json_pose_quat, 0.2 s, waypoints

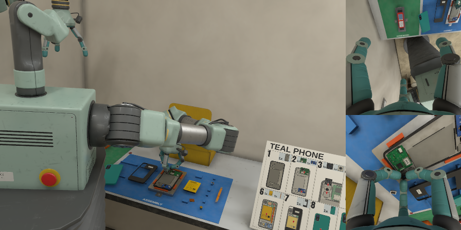R 449 -382 23, 0 0 -100, -10 100 0, 13, tips 0 -14 133, 13 7 132, -13 8 132. L 466 46 495, 0 0 -100, 0 -100 0, 142, tips 0 82 147, 71 -41 147, -71 -41 147. Base. Camera -669 -278 666, 94 -9 -33, -7 -100 7
{"right": {"position": [0.449, -0.382, 0.023], "rotation": [0.000, 0.048, -0.999, 0.000], "gripper": 0.013, "thumb": [0.000, -0.014, 0.133], "index": [0.013, 0.007, 0.132], "middle": [-0.013, 0.008, 0.132]}, "left": {"position": [0.466, 0.046, 0.495], "rotation": [0.001, -1.000, 0.000, 0.001], "gripper": 0.142, "thumb": [0.000, 0.082, 0.147], "index": [0.071, -0.041, 0.147], "middle": [-0.071, -0.041, 0.147]}, "base": [0.000, 0.000, 0.000]}

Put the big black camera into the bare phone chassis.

{"right": {"position": [0.450, -0.381, 0.018], "rotation": [0.000, 0.042, -0.999, 0.000], "gripper": 0.000, "thumb": [0.000, -0.011, 0.130], "index": [0.010, 0.004, 0.130], "middle": [-0.010, 0.005, 0.130]}, "left": {"position": [0.465, 0.046, 0.495], "rotation": [0.000, -1.000, 0.000, 0.001]}}
